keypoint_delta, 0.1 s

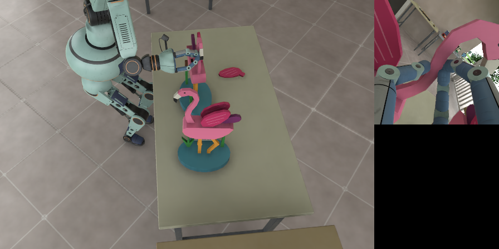R 31 842 857, 99 0 16, 15 -32 -93, 14, tips 0 -18 145, 14 7 147, 6 9 141. Base. Camera 1201, -1 84 54, 100 1 0

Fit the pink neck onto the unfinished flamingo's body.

R501501500498507513502493487t500528483i463480467m520476474 B500500500
